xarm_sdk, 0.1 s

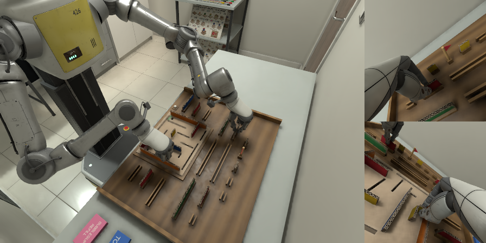R 599 -135 53, 7 -1 -100, 100 -1 7, 0, tips 17 41 134, 18 58 136, 7 48 68, -11 47 60. L 791 120 51, 0 0 -100, -100 0 0, 0, tips 17 -42 134, 18 -59 136, 7 -48 68, -11 -46 60. Base. Camera 865 -427 698, -35 55 -76, 86 50 -3
right.set_servo_cartesian([599.0, -134.5, 53.1, 176.2, 0.7, 89.4])
right.set_gripper_position(0)
right.move_thumb(17.0, 40.9, 134.1)
right.move_index(17.5, 58.2, 136.1)
right.move_middle(7.0, 48.5, 67.8)
right.move_ring(-11.1, 46.5, 60.3)
left.set_servo_cartesian([790.7, 119.9, 51.3, 180.0, -0.1, -89.8])
left.set_gripper_position(0)
left.move_thumb(17.2, -42.3, 133.6)
left.move_index(17.9, -58.8, 135.6)
left.move_middle(7.1, -48.3, 67.9)
left.move_ring(-11.0, -46.4, 60.4)
base.move(0.0, 0.0, 0.0)

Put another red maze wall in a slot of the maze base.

right.set_servo_cartesian([598.9, -134.8, 53.1, 176.2, 0.7, 89.4])
right.set_gripper_position(1)
right.move_thumb(17.0, 40.3, 134.0)
right.move_index(17.6, 58.9, 135.9)
right.move_middle(7.0, 47.9, 68.1)
right.move_ring(-11.0, 46.0, 60.6)
left.set_servo_cartesian([780.8, 111.7, 81.1, 180.0, -0.1, -89.8])
left.move_thumb(18.2, -53.4, 129.8)
left.move_index(19.9, -46.2, 130.8)
left.move_middle(7.1, -48.1, 67.7)
left.move_ring(-11.0, -46.3, 60.5)
base.move(-0.1, 0.1, 0.0)
